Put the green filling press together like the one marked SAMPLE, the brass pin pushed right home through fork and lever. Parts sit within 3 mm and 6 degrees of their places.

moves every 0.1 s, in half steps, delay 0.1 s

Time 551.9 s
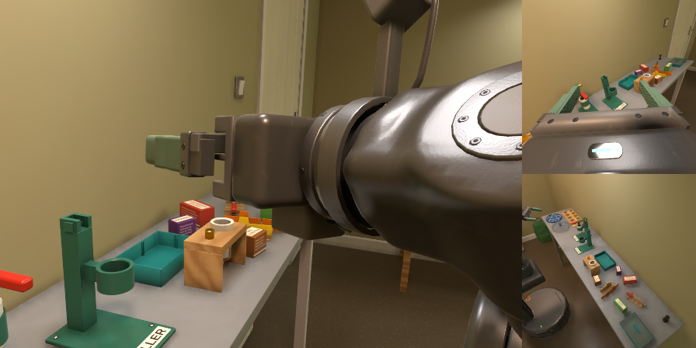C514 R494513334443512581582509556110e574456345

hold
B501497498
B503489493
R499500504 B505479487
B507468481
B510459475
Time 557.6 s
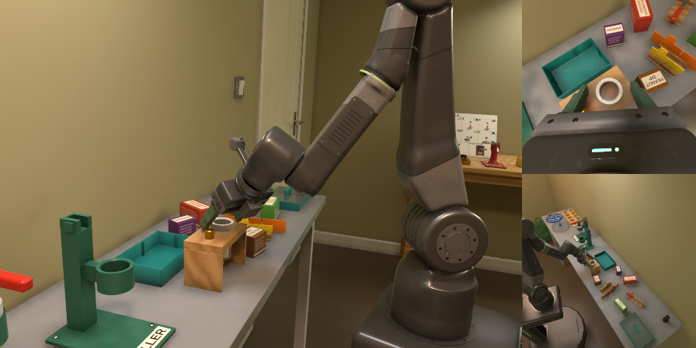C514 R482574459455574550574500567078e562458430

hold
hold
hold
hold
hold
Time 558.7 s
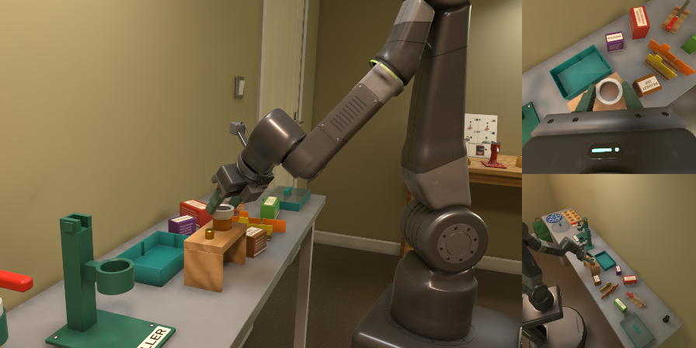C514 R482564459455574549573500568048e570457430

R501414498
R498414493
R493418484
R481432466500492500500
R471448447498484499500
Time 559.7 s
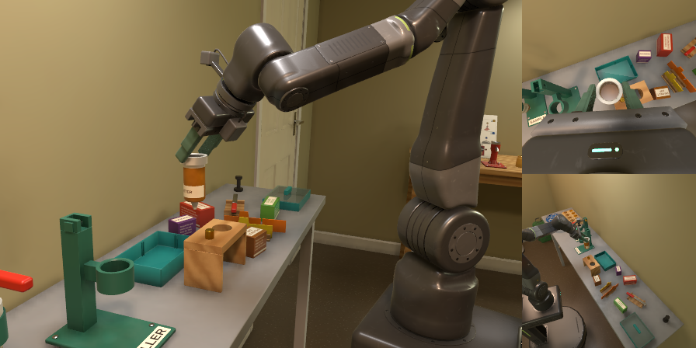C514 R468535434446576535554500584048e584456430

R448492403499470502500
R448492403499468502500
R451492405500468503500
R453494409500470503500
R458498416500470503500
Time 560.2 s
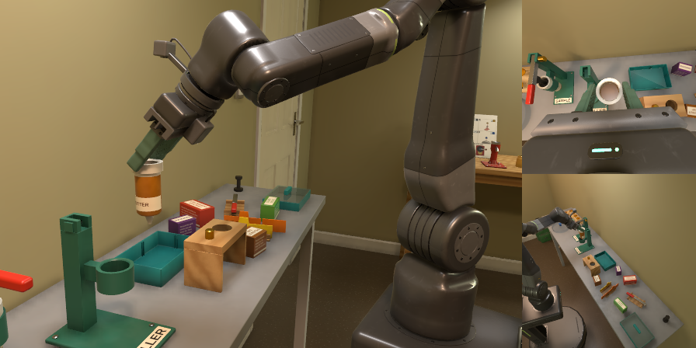C514 R454533408437576518527499596048e573457424

R465510435499478504500
R477522455499488504500
R488528477499494502500
R496528492
R502516501
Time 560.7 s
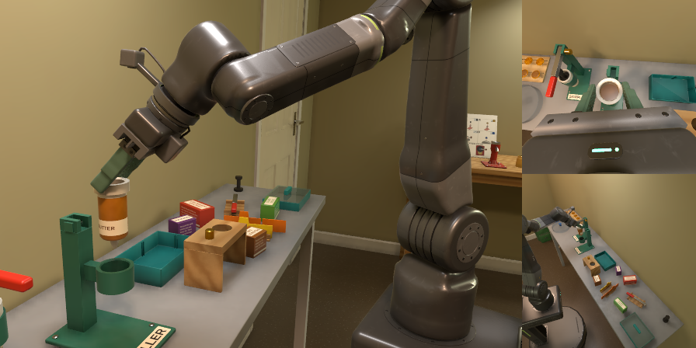C514 R447538394434575509513500599048e565459419

hold
R503500503
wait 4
R503496503
hold
hold
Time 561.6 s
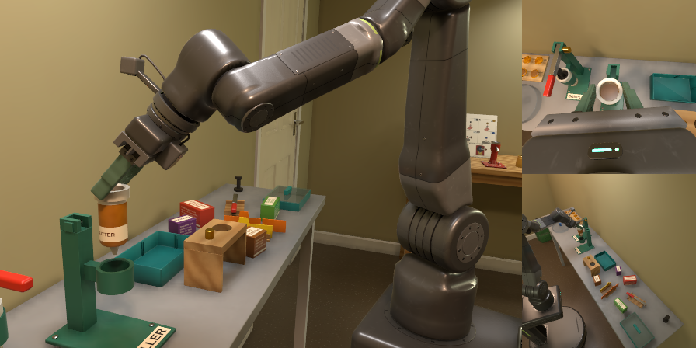C514 R447540394434575509513500599048e564459418

hold
R500514503
R500532503
R500540503
R503538503
R503530503
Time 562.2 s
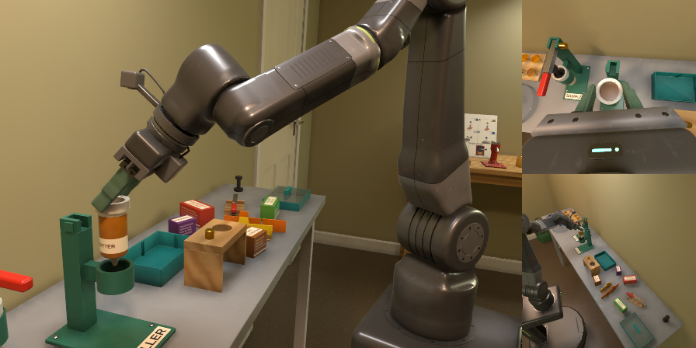C514 R447546394434575509513500599048e561460417

R502526501
R502530501
R503538503
R502550501500500500500
R502556501
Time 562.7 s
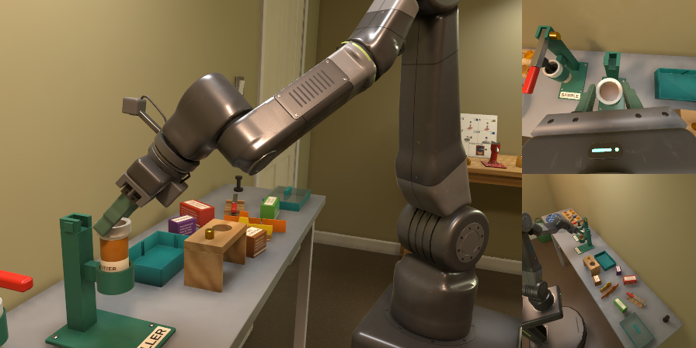C514 R447554394434574509513500599048e557461415

R502548501
R502538501
R502526501
R502520501
hold
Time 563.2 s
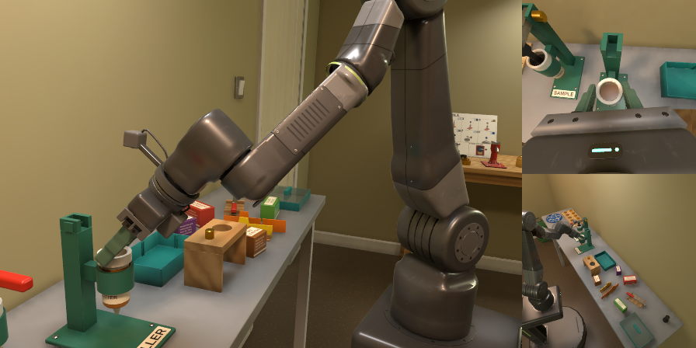C514 R447565394434574509513500599048e551463413

hold
hold
R502500501500500500518
hold
hold
hold
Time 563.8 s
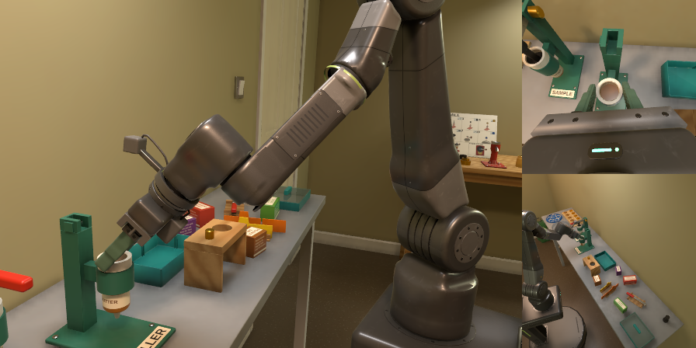C514 R447567394434574509513500599058e550464413

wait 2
R503496503
R514486501
R528470500
R546450507
R557442519500502500490
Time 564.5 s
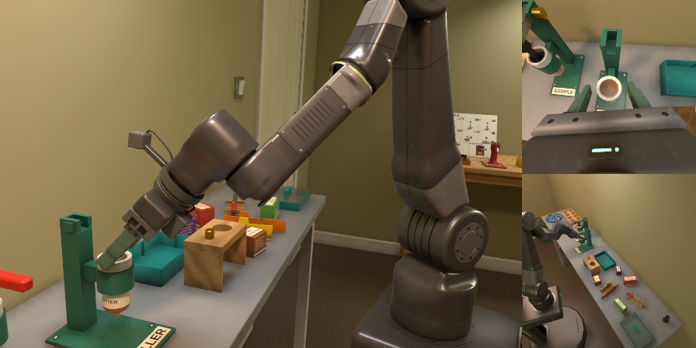C514 R450564394434574509513500599066e554462414

R550458549500508497500
R533482579499516494500
R520500599499520494500
R516508609498522496500
R515510611498522496500
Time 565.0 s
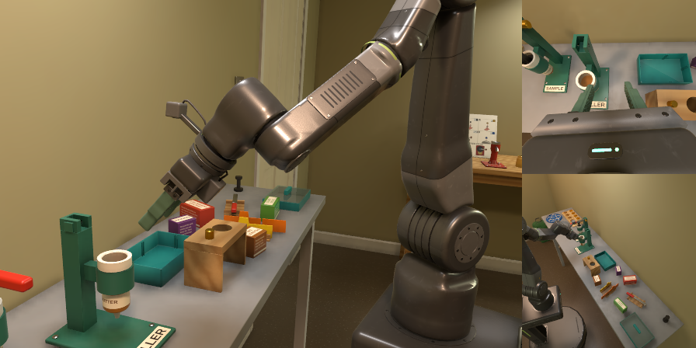C514 R460555409437576515523500597056e568458422

R515510611501520496500
R514510612501520496500
R514510612500520497500
R515510611501522498500
R515510611501522498500
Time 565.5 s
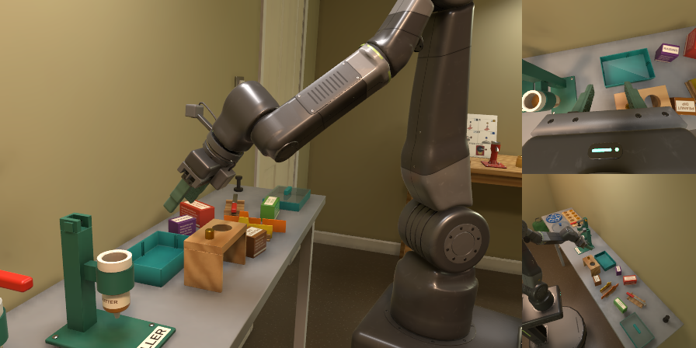C514 R464558440444579525541500591056e570457428

R514510612501520498500
R514508612501520498500
R515508611501522498500
R514510610503522500500
R512510611503520500500
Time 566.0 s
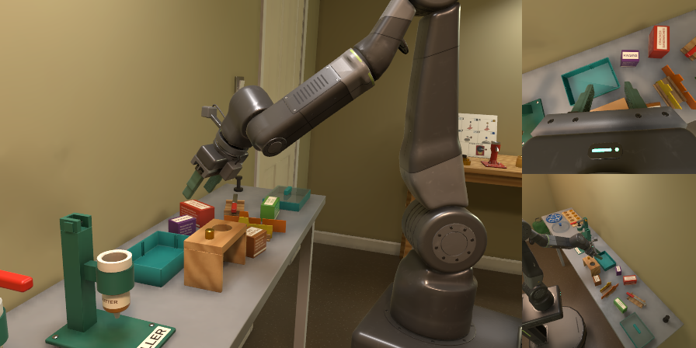C514 R468561470451580536558499581056e566458432

R514508612503520500500
R515508611503522500500
R514508610504522501500
R514508610504520501500
R514508612504520501500
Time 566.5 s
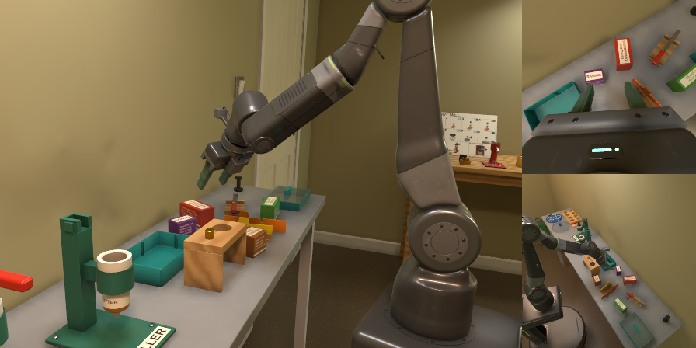C514 R472564500459579546573498568056e558460440

R515508611504520501500
R514508610504520501500
R514508610504522501500
R514508610506522502500
R514506610505520504500
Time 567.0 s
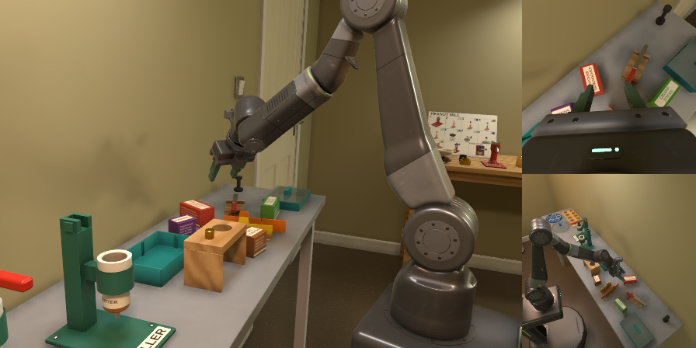C514 R476567530468577555585497553056e550465453

R515506611505520504500
R516506609506520502500
R515508608506520502500
R515506608507520504500
R515506608507520504500
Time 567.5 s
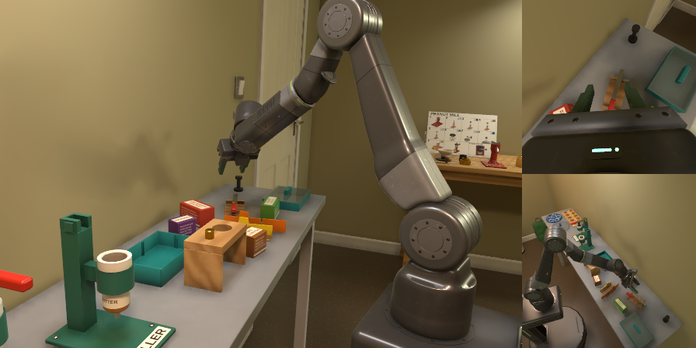C514 R480569560478574563593497536056e542472468

R515506608507518504500
R515506605507518504500
R512506595508520506500
R510506583508520506500
R506512572506512502500
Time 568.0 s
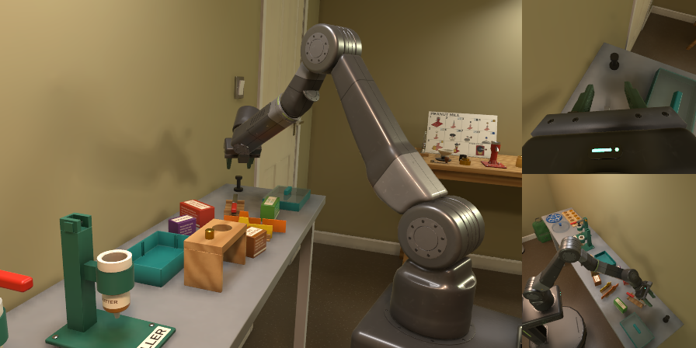C514 R484572590487570571598499519056e537484484

R503520562
R500522547
R499518530
R498510512
hold
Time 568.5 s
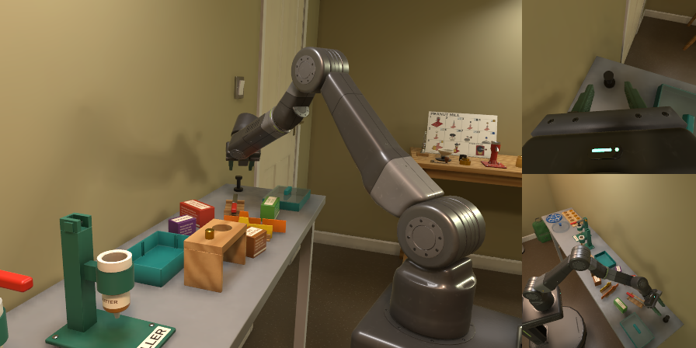C514 R485577605490568573599500513056e533494495

hold
hold
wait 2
R499496494
hold
hold
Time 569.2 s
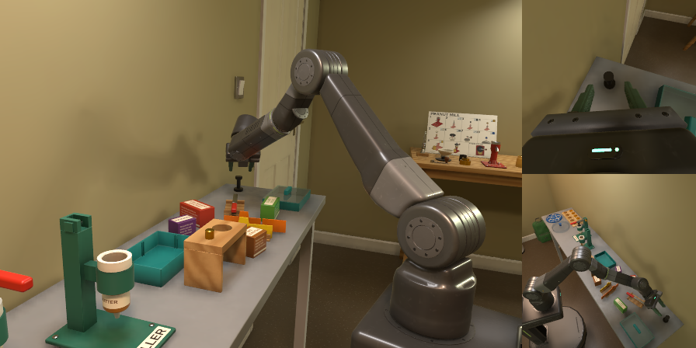C514 R485578605490568573599500513056e533494495

hold
R499508507
R498520522
R496534533
R495538540
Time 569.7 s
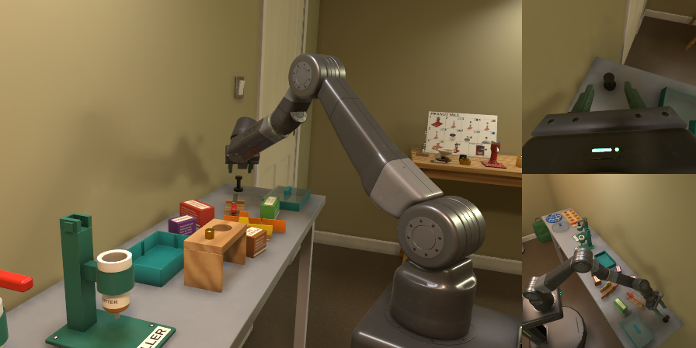C514 R484581609490568573599500513056e532497497

R495534535
R497524526
R498516519
R500512513
R501504506
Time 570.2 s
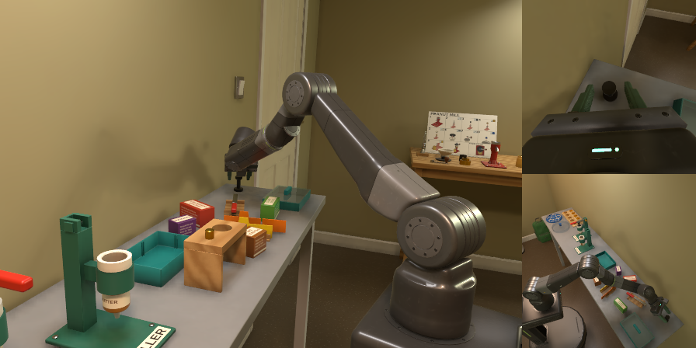C514 R483589617490568573599500513056e530507504

R500498500
hold
R500498497500502500462
hold
hold
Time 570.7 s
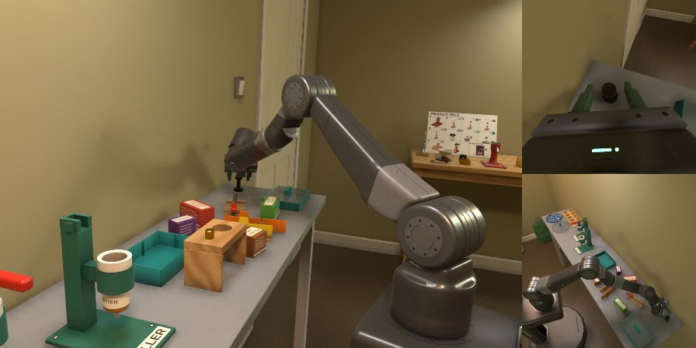C514 R483589618491568573599500513055e529508504

hold
hold
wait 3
R503478497
R503456497
R501432496
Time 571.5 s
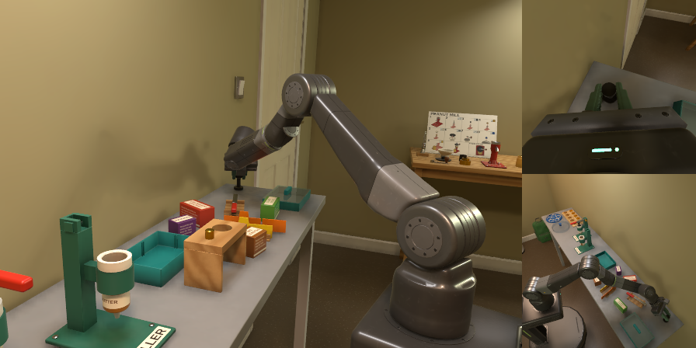C514 R483587618491568573599500513025e529508504

R498416493
R497408485
R497412472
R494422454
R492434437500498500500
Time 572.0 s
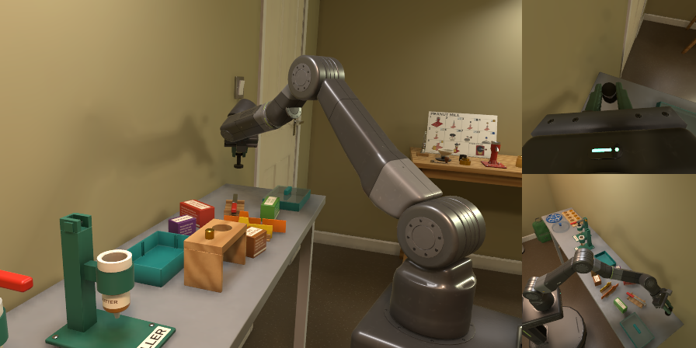C514 R482565614491568573599500513025e532498497

R488452423497488497500
R484468412493476496500
R483482401493476496500
R482488390494478498500
R483492385494480498500
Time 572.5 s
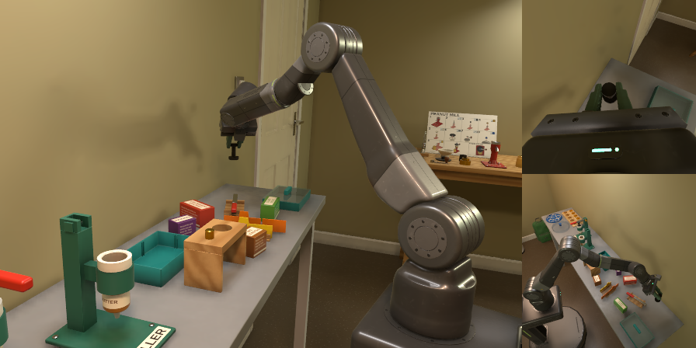C514 R478555590482571568596499528025e538482482

R483494385494482498500
R482494387496482499500
R482494387496480499500
R485492386496480499500
R483492385496482499500
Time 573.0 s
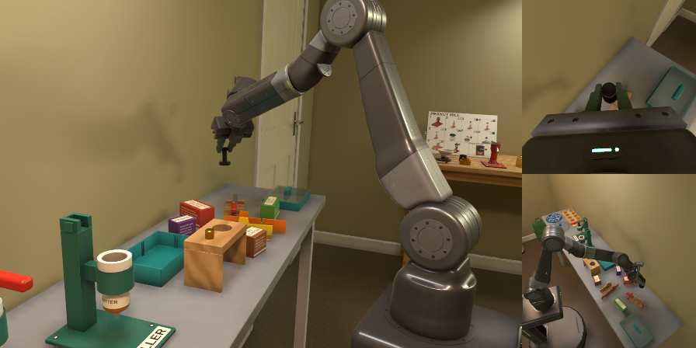C514 R473554559471574561589498545025e544470465

R482492387496482499500
R482494387496480499500
R483494388497480500500
R485492386498480499500
R485492386498480499500
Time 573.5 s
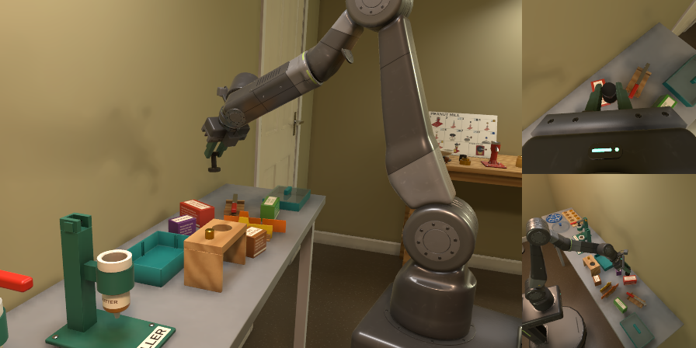C514 R468552529461575553580499560025e553463450

R482492387497480500500
R482492387499480502500
R483494388499480502500
R485494386499482502500
R482492387499482502500
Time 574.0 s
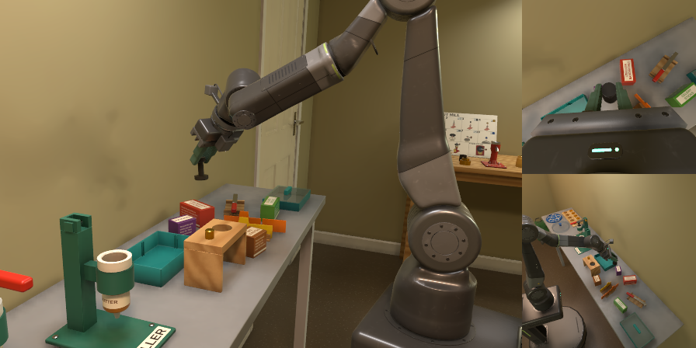C514 R463550498452576544568500574025e561459439

R482492387499480502500
R483492388499480502500
R482492387499480502500
R482492387499480502500
R482492387499480504500
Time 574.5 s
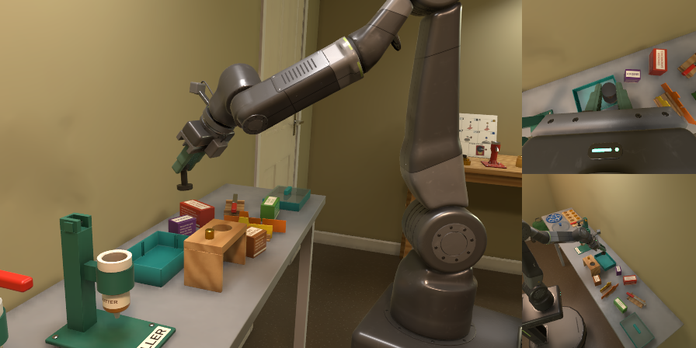C514 R458548467444575535553500585025e567457432

R482492387499480504500
R482492387500480503500
R480492388500480503500
R480492388501480506500
R482492387501480506500
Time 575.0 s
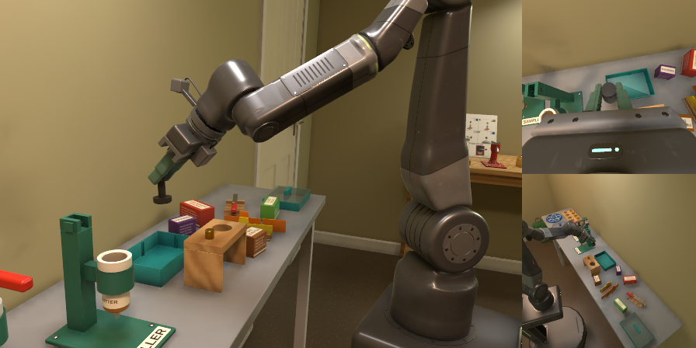C514 R453546436436573524537501593025e569457428

R483492388502482504500
R483492388502482504500
R482490390501480506500
R484494396501480506500
R488506417502484504500
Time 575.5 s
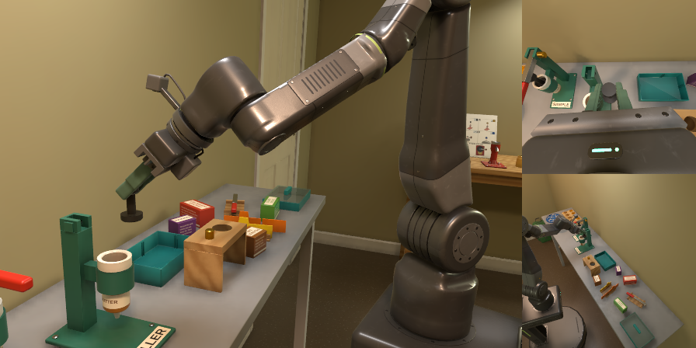C514 R449544405430570514520500598025e566458422

R490522440500490503500
R494530466
R499530489499498502500
R501518498
R502506501
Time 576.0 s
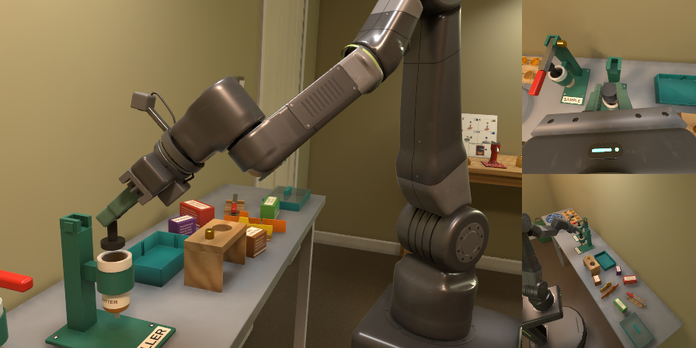C514 R447551393427568510514500599025e559460416

hold
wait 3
R502498504
R502498507
hold
hold
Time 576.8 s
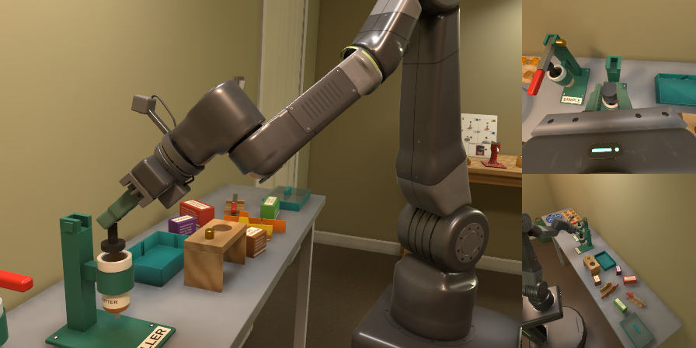C514 R447551394427568510513500599025e559460417

hold
R503508503
R505516504
R503518503
R502516501
R500520503
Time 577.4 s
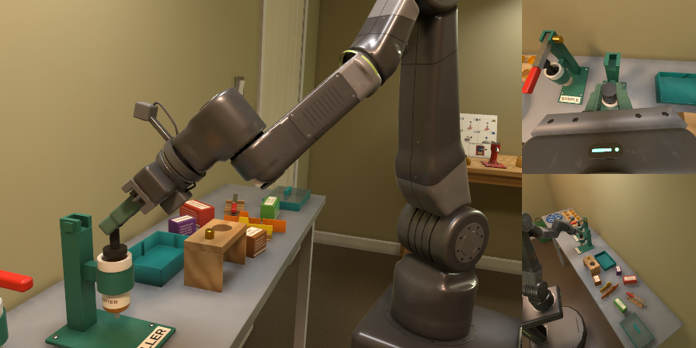C514 R447554394427568510513500599025e557461416

R500522503
R502520501
R503514503
R503506503
hold
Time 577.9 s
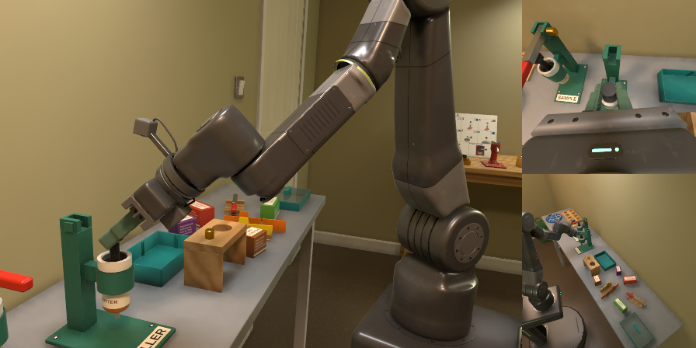C514 R447559394427568510514500599025e554462415

hold
hold
R502500501500500500519
hold
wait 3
R502498501
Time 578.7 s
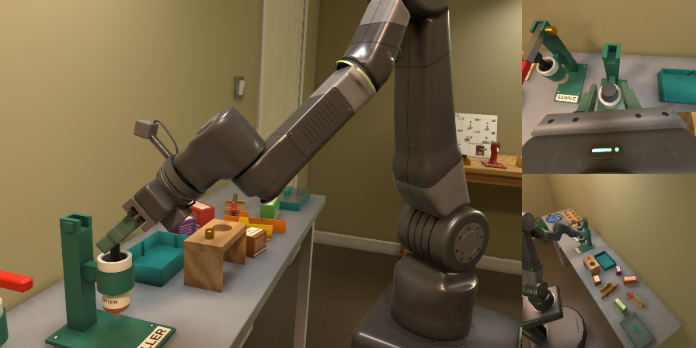C514 R447560394427568510513500599044e554462415

R504496501
R516486500
R528472500
R550456505
R563448515500502500500
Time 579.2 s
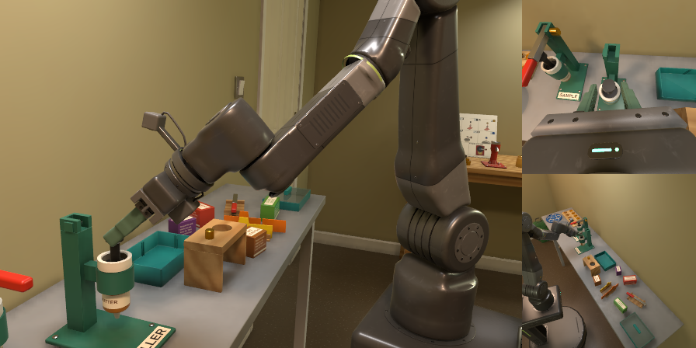C514 R451556394427568510513500599044e558460416

R555464540498510496500
R536490566496520492500
R521510587495526491500
R517518605496528492500
R518520610496528492500
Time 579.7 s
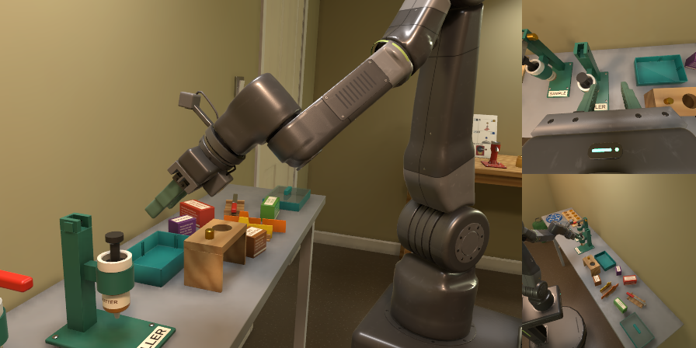C514 R462551410433572518528502596044e572457423

R518520610497528495500
R518520610497530495500
R515520611498530493500
R516520609499530494500
R518520610499530494500
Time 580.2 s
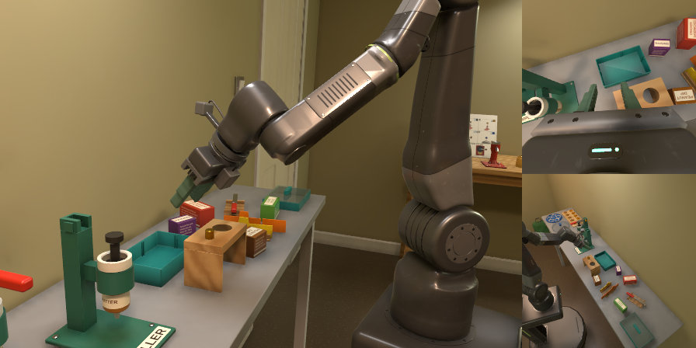C514 R467557440444577532553503585044e572457427

R518520610500530497500
R516520609500530497500
R518520610501530496500
R518520610503530497500
R516520609503530500500
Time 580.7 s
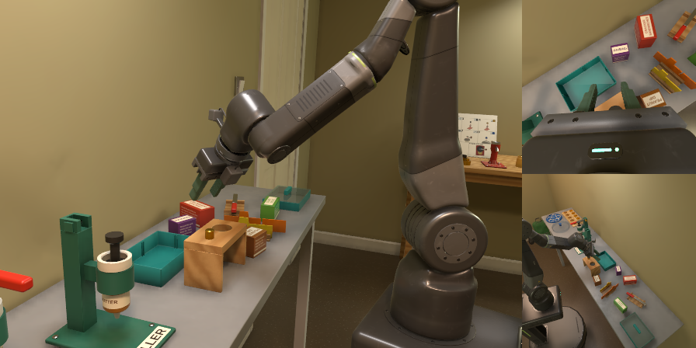C514 R472563470458579545574501567044e566458431

R516518609503530500500
R516518609504530498500
R516518609506530499500
R516518609506530502500
R519518609506530502500
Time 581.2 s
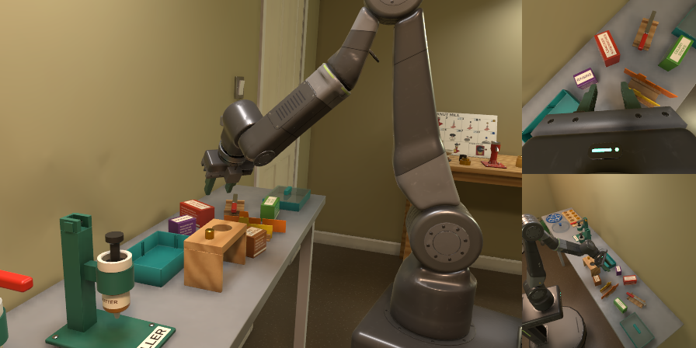C514 R476568499473578557590499544044e555461439

R518518608507530501500
R516518609507528501500
R516518609507528504500
R517516605507528504500
R514514590509528502500
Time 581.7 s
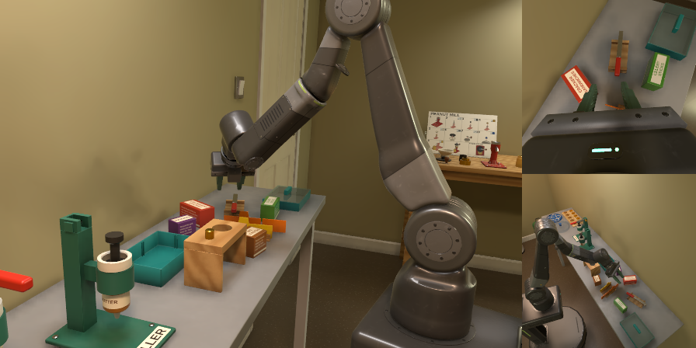C514 R481574529488575566598499518044e544467452

R513512573510526503500
R508518563509516502500
R506524559
R503526547
R503522528
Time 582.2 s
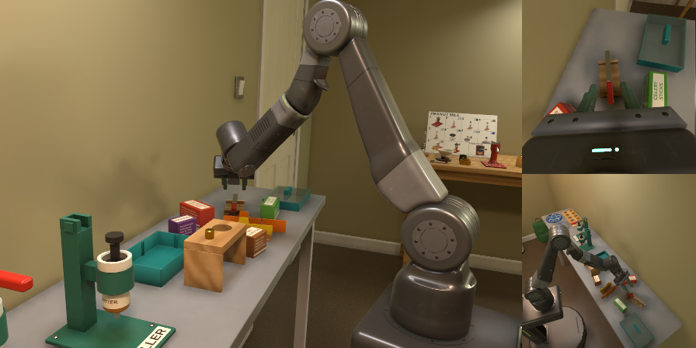C514 R484579548498571571600500503044e536474464

R500510513
hold
R501498498
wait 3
R501498496
hold
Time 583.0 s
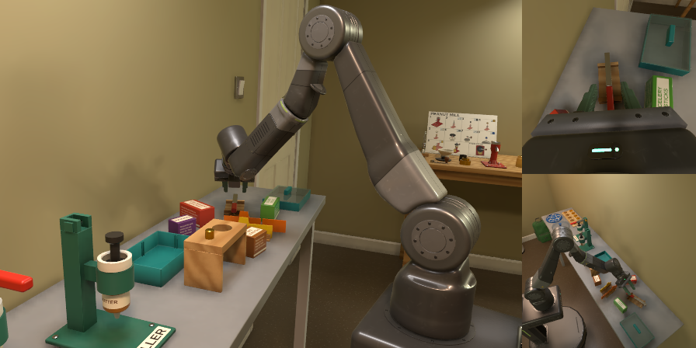C514 R484582551498571571600500503044e534476468

hold
R501500498
hold
hold
R501510508
R501522521
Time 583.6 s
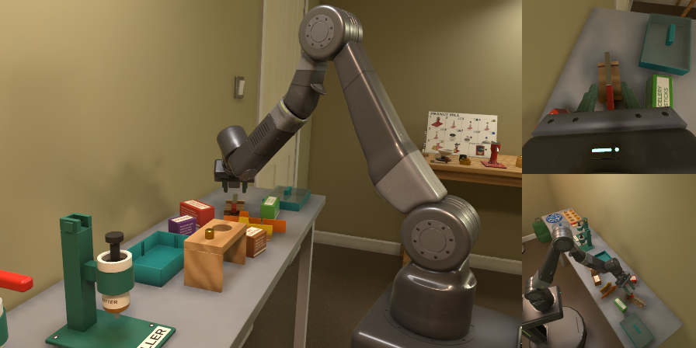C514 R484582550498571571600500503044e534476468

R499534536
R500540541
R499536536
R501526527
R500518518
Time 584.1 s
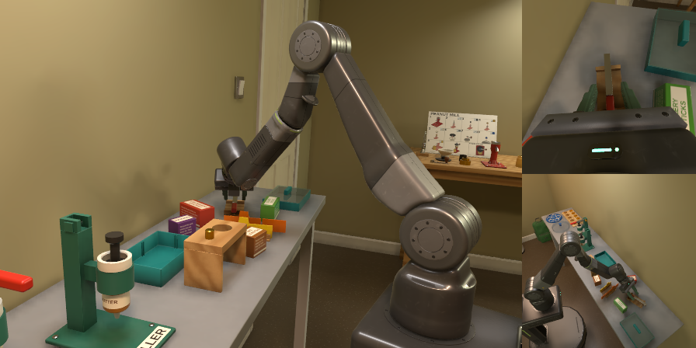C514 R483591559498571571600500503044e530483476

R501512514
R501506506
R500500500
hold
R501498498500500500460
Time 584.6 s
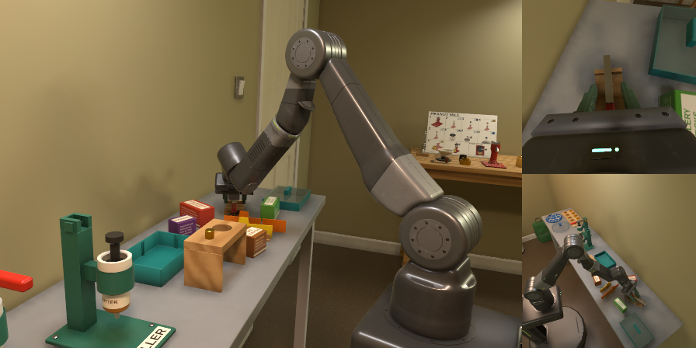C514 R483594563498571571600500503044e529486479

R501498498499500502460
R501498498500500500460
R501498498500500500500
R501498498500500500460
hold
hold
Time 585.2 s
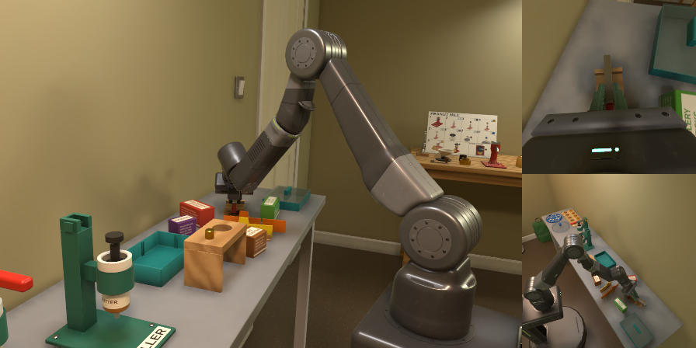C514 R483594563498571570600500503014e529486479

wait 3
R501478498
R501456498
R501432496
R499416494
R500408487
